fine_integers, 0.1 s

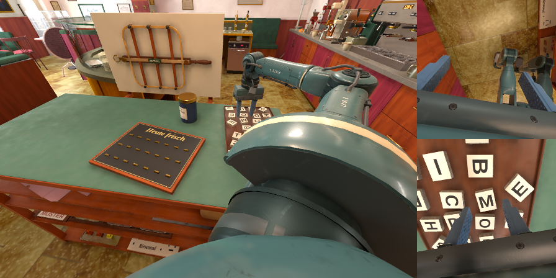R 292 -656 52, -1 1 -100, 74 67 0, 49. L 309 349 190, 0 0 -100, 0 -100 0, 110. Base. Head -55 40. Camera 78 -70 411, 44 -63 -64, -82 -57 0
29187,-65623,5173,-12699,-28644,-52,4884,30947,34934,19026,-31413,-25,-4,11000,0,0,0,-9615,6985

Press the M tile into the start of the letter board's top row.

29107,-65577,4585,-12721,-28654,-57,4034,30941,34938,19023,-31414,-25,-5,11000,-20,-1,1,-9611,6985
